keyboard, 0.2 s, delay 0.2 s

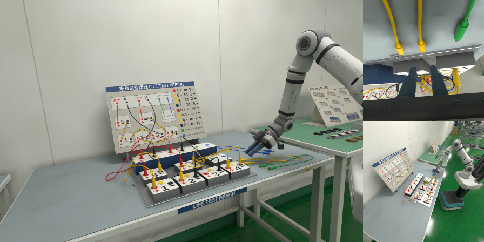R 303 364 980, -81 57 -16, 20 0 -98, 23. Base. Camera 421, -1 19 98, 100 7 0

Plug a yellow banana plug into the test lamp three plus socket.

> f13
